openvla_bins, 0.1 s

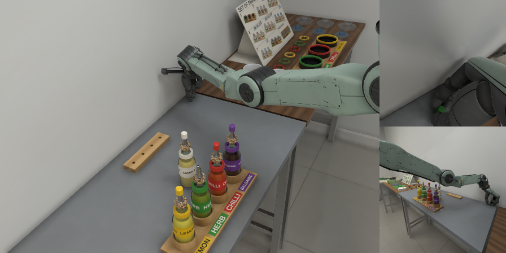R 4 -130 1515, 6 81 59, 8 -59 80, 7, tips 20 39 149, 31 64 151, 8 67 150, -13 49 77. Base. Camera 810, -6 -80 -59

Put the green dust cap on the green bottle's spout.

128 127 127 128 128 128 0 128 128 128 128 128 128 128 128 128 128 128 127 128 128 128
